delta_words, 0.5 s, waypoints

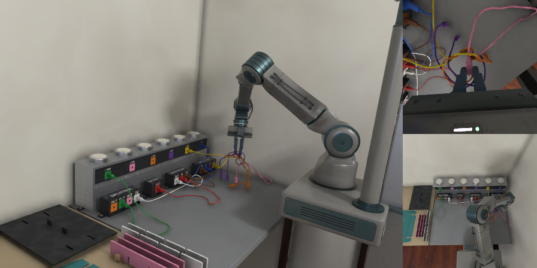R 202 412 1496, -2 97 -26, 100 2 -2, 12. Camera 573, 2 22 98, 100 -8 0

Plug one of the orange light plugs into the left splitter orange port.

R left 7 up 12 away 5 tipaway 2 cw 5 close 5
